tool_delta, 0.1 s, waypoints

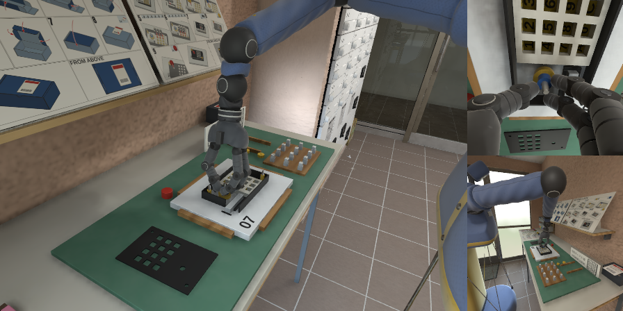R 0 456 695, -3 97 -24, 88 -9 -47, 10, tips 0 -20 177, 15 17 178, -15 8 177. Base. Camera 522, 3 46 89, 100 -6 0

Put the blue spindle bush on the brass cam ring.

R500500500500500500490t500503499i500497499m500500500 B500500500
